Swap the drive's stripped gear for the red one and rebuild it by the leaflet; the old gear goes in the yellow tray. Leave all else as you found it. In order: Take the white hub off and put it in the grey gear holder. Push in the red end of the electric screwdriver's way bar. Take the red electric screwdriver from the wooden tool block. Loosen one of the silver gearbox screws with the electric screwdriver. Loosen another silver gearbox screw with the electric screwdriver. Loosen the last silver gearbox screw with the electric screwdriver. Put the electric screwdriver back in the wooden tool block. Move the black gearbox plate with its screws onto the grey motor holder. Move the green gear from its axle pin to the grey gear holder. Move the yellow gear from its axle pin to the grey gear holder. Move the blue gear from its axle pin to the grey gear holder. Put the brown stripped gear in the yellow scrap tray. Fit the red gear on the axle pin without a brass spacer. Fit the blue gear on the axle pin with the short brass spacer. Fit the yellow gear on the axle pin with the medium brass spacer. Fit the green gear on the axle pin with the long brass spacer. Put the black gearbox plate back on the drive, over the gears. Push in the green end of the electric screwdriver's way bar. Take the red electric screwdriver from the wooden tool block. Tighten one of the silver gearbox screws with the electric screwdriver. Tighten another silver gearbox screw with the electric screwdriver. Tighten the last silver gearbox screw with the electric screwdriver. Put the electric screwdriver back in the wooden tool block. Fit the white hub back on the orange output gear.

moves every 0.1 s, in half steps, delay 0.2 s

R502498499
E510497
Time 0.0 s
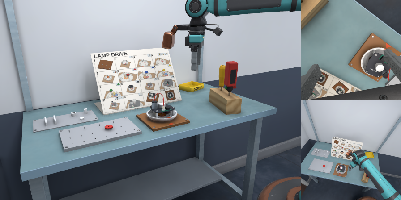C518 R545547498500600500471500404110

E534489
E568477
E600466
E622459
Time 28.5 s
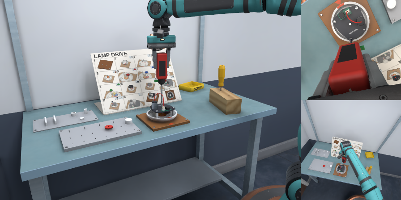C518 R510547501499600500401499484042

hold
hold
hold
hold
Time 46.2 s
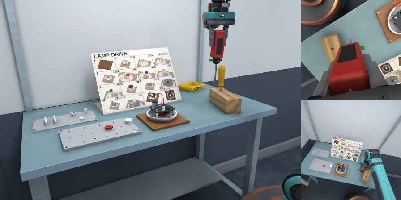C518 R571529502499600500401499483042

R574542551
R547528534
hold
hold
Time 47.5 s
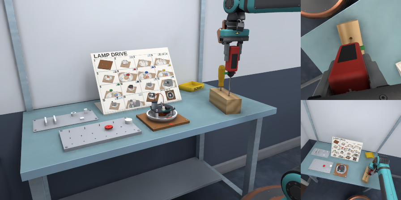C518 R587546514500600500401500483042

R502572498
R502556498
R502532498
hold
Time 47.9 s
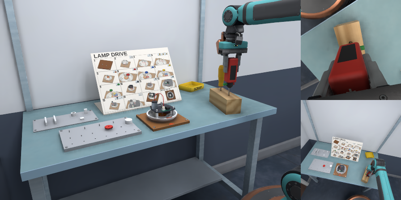C518 R587559514500600500401500483042

hold
hold
R502498498500500500540
R502498498500500500540
R502498498500500500540
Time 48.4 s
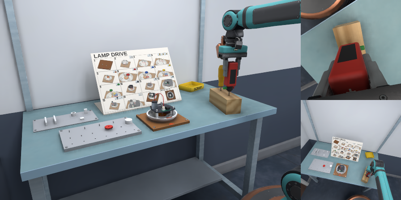C518 R587561514500600500401500483042

R502498500500500500536
hold
hold
R500484498
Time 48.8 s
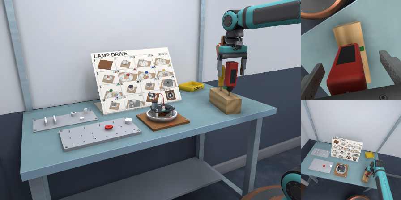C518 R587561514500600500401500483103

R500456498
R500424498
R502400498
R496400497500498500500
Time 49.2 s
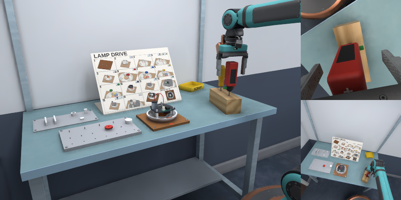C518 R587557514500600500401500483103

R485418493500494500500
R462444485500490500500
R431466475500486500500
R403484464500486502500
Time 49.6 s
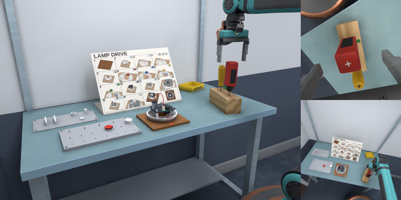C518 R585542513500600500402500481103

R384500458500486502500
R375512455500486502500
R372522454499488502500
R371528455498488501500
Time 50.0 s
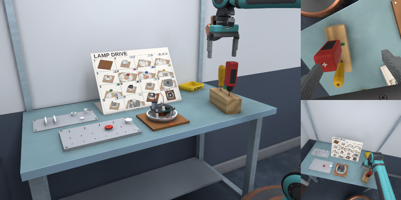C518 R569539508500600501404500474103

R372534454498490501500
R372538454499490502500
R374544455499490502500
R374548455499488502500
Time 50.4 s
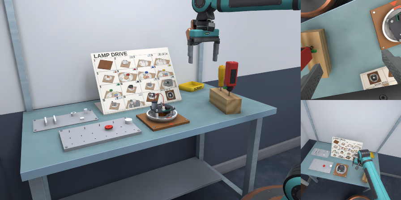C518 R548544501500600500406500467103

R378552456499488502500
R381558457499488502500
R387566459499488502500
R404572465499486502500
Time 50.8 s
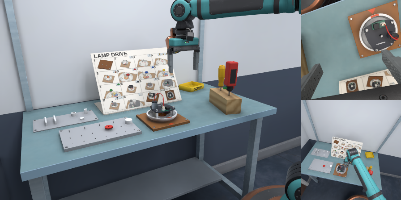C518 R527552494500600500408501461103

R428570474499486502500
R457556484499490502500
R479532492499494502500
hold
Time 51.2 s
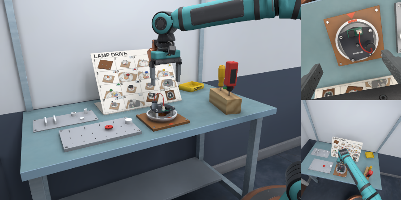C518 R511564488500600500411500454103

hold
hold
R501520498
R501544498
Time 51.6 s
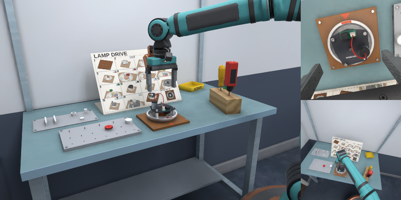C518 R509567488500600500412500452103

R501576498
R500590500
R503588499
R503572499
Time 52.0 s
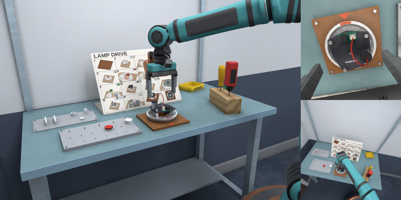C518 R509577487500600500412500452103

R503552499
R503536499
R500520500
hold
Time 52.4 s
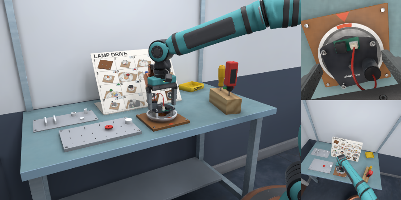C518 R509588488500600500412500452103

hold
hold
R501498498500500500460
R503498499500500500460
R503498499500500500460
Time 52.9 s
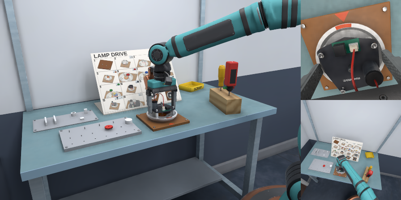C518 R509589488500600500412500452103

R503498499500500500490
R503496499500500500490
R503484499500500500490
R503470499
R501452498
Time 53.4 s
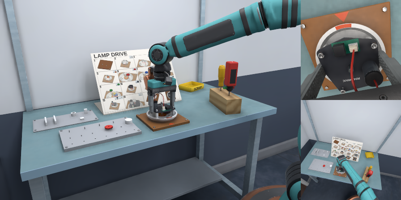C518 R509589488500600500412500452089

R496444498
R474448493
R445458488
R412472482
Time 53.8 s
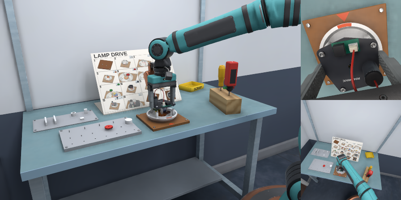C518 R509582487499600500412499452089

R386482479
R372490480
R366494482
R366496486
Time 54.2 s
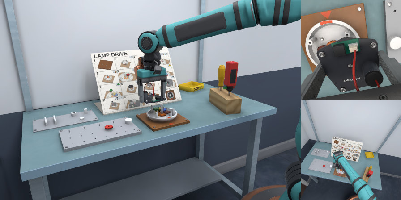C518 R494578485500600500412500452089

R366498491
R365500497
R365500501
R366502507
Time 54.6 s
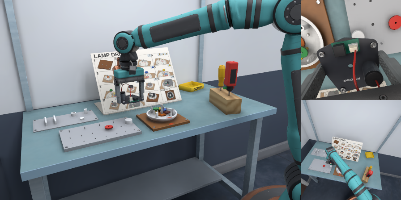C518 R471577483500600500412500452089

R367502510
R367504514
R367506518
R367508523
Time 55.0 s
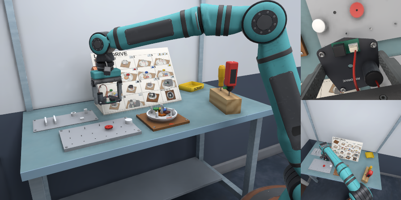C518 R449578484500600500412500452089

R372510526
R388510526
R411510522
R447506514
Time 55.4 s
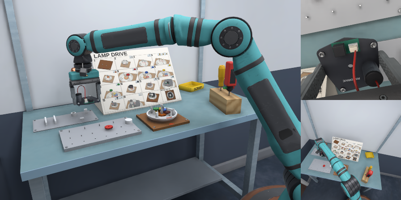C518 R426580488500600500412500452089

R476502507
hold
hold
hold
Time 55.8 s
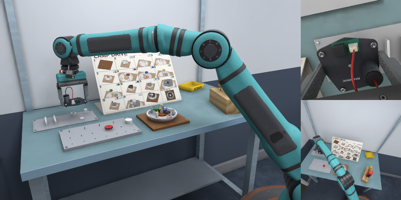C518 R417581490500600500412500452089

hold
R474502493
R446508486
R409516478
R391524475
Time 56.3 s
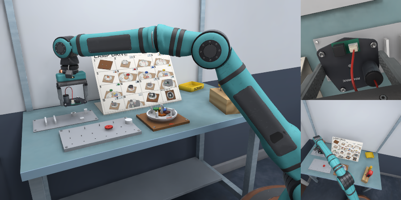C518 R415581490499600500412499452089

R393530476499500502500
R407540479
R433552484
R460562490
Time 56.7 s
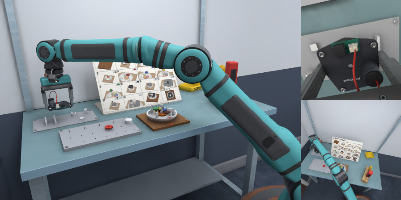C518 R397586486500600500412500452089

R481554497
R496538500
R500518500
hold
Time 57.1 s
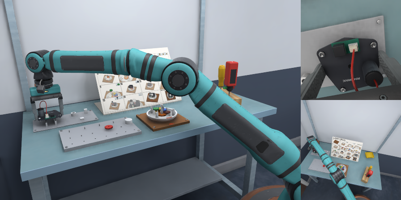C518 R390596484499600499412499452089

hold
hold
R502498501500500500514
hold
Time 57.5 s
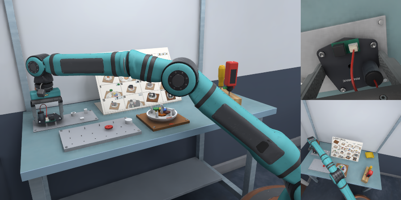C518 R390597484499600500412499452089

hold
hold
R503482499
R503458499
R504430500
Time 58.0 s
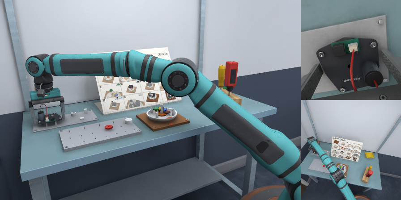C518 R390597484499600500412499452103

R504412500
R516404500
R536406497
R555418496
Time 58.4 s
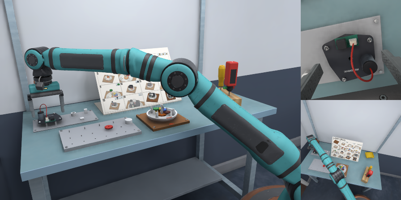C518 R390586484499600500412499452103

R567436493
R560460494
R539480496
hold
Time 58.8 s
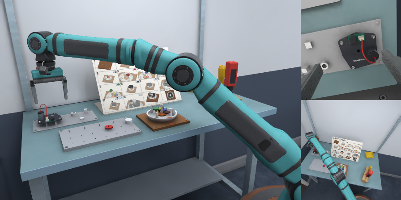C518 R399574484499600500412499452103

hold
hold
hold
hold
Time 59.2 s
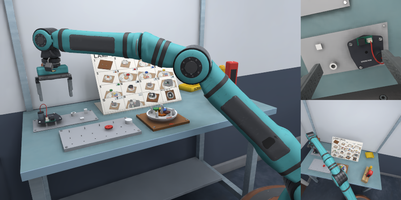C518 R402573483499600499412499452103

hold
R518496501500486500460
R536498501500470500460
R564496504502458501460
R588498506502454501460
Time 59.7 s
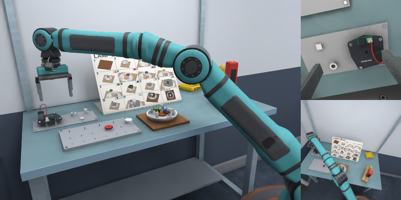C518 R403573483500600499414499449091

R611498507500456500468
R629500509500456500500
R636502508500460500500
R640502510500462500500
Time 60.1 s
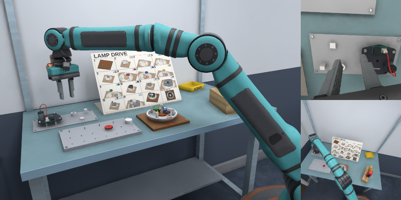C518 R417573484499600500430499429030

R641504509500466500500
R640504509500466500500
R641504508500466500500
R640504509500466500500
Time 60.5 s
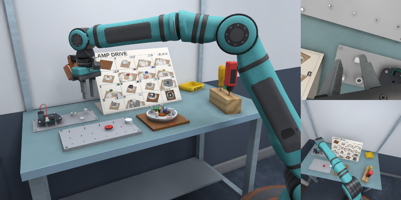C518 R440574486499600500447499415030

R640506509502466499500
R640506509502466499500
R639508509502466499500
R640508507499464498500
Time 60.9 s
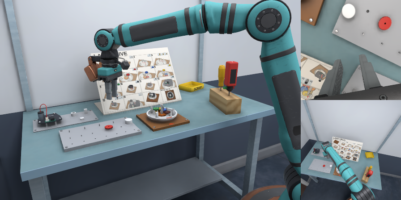C518 R466576488499600500468500405030

R638512508499462498500
R631512509500458500500
R615516507502456500500
R593518504502456500500
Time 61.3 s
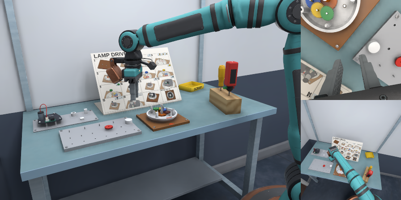C518 R487577489500600500486499401030

R562522503500462498500
R540524503500470498500
R520518502500480498500
hold
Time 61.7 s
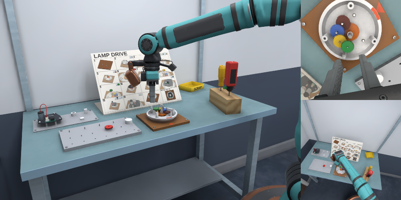C518 R501581490500600500510500401030

hold
hold
hold
R502502500
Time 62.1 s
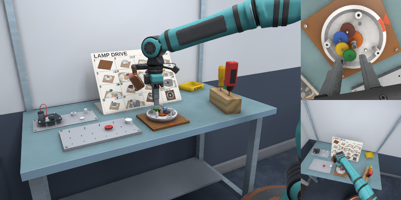C518 R503583490500600500517500401030

R504510503
R504522503
R504530503
R502530500
R502526500
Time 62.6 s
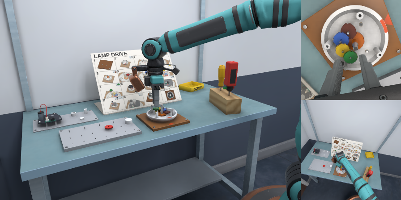C518 R503586491500600500517500401030

hold
hold
hold
hold
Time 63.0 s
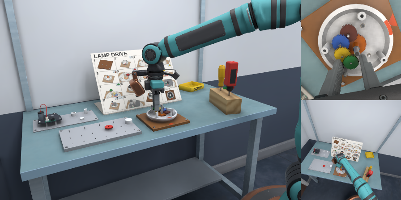C518 R503590491500600500517500401030

R500498498500500502470
hold
hold
hold
R502484500
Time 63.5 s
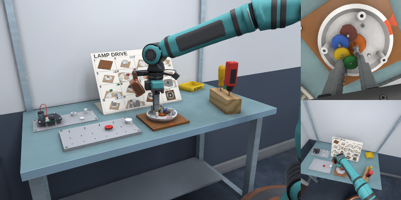C518 R503590491500600500517500401023

R502458498
R499440496
R492440486
R475458467500498498500
R451480441500496498500
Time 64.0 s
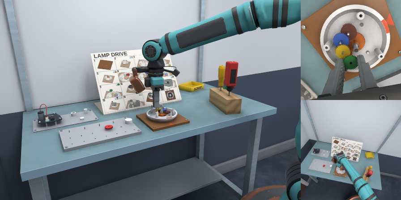C518 R503583490499600500517500401023

R431502417500494500500
R418520402
R416534397500496502500
R417548400500496500500
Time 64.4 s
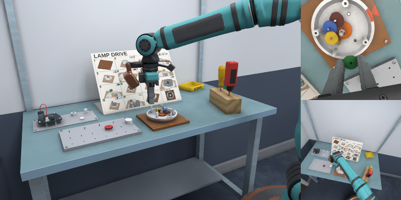C518 R494581481500600500519500402023

R431556417498494500500
R453558441
R474552468498496502500
R491544486
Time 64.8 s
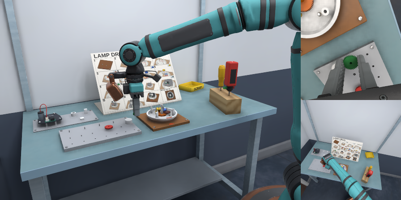C518 R481589465501600501521500402023

R499534496
hold
hold
hold
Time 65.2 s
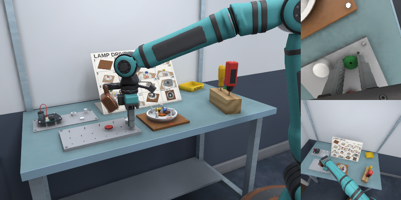C518 R479596462500600500523500403023

hold
R500498500500500500510
R500498500500500500506
hold
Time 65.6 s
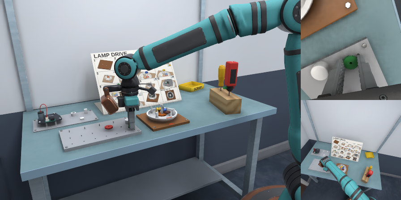C518 R479597462500600500523500403033

hold
R504488501
R503472503
R513456513
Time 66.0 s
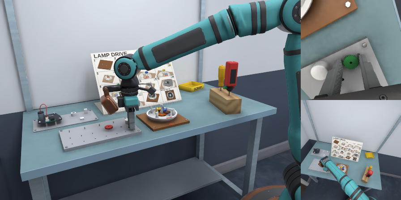C518 R479597463500600500523500403029

R529444534500498500500
R548440557500496500500
R566440579
R576446593500496500500
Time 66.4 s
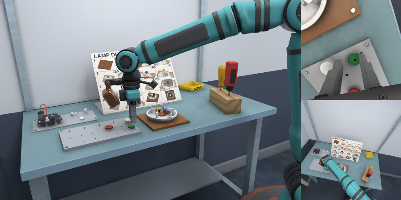C518 R483589467500600500524500403029

R582454601502496500500
R582466601502496500500
R577480594502496501500
R564496577501496498500
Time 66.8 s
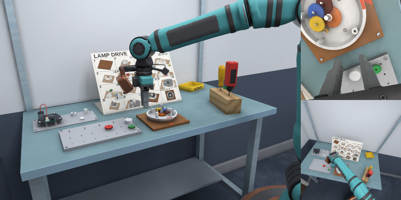C518 R495581483499600500526500403029

R544512551501496498500
R523520527
R511516512
hold
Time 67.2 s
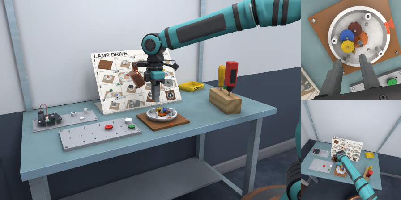C518 R504582493500600499528499404029

hold
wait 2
R499504496
R498512493
R498526493
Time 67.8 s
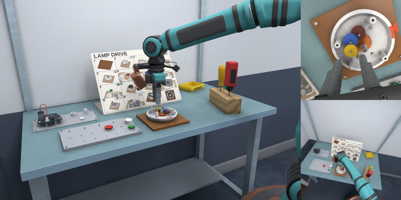C518 R504583494500600500528500404029

R499538496
R502538499
R502532499
hold
